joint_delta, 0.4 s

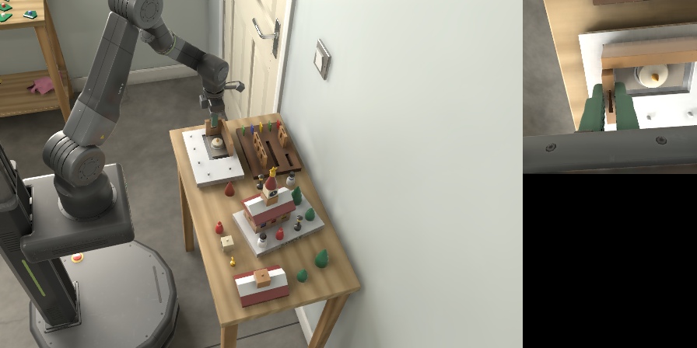R joints -36 46 90 0 44 35, 496 236 87, 0 0 -100, 0 -100 0, 10. Torso joints 471. Base. Camera 210 -938 1273, 24 59 -77, 95 -30 7

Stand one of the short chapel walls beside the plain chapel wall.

R500509501500490500496 B500500500
